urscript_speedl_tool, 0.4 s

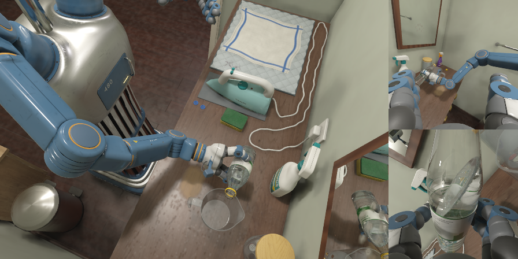R 155 728 218, 95 10 -30, -23 87 -44, 53, tips 0 -40 115, 15 36 118, -15 36 117. L -4 441 571, -1 7 -100, -95 -31 -1, 115, tips 0 72 116, 15 -71 117, -15 -71 117. Camera 880, 2 90 43, 100 -2 0

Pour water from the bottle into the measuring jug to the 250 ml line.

speedl(in_tool([-0.005, -0.015, 0.002, 0.09, 0.00, 0.44]), a=5) # right
rq_move(170) # right
set_thumb([0.000, 0.000, 0.000]) # right
set_index([0.000, 0.000, 0.000]) # right
set_middle([0.000, 0.000, 0.000]) # right
speedl(in_tool([0.000, 0.000, 0.000, 0.00, 0.00, 0.00]), a=5) # left
rq_move(0) # left
set_thumb([0.000, 0.000, 0.000]) # left
set_index([0.000, 0.000, 0.000]) # left
set_middle([0.000, 0.000, 0.000]) # left
